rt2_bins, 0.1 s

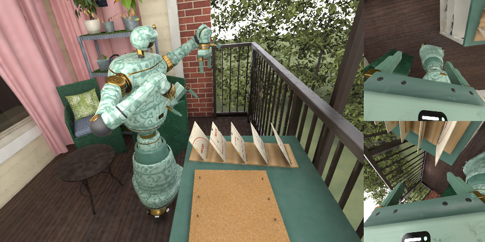R 452 -158 246, 30 60 -74, -52 -55 -65, 110. L 394 223 320, 0 0 -100, 0 -100 0, 110. Base. Camera 893 -928 654, -46 74 -49, 87 48 -10

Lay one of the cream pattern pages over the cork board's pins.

0 131 120 127 128 136 111 0 128 128 128 128 128 128 0 128 128 128
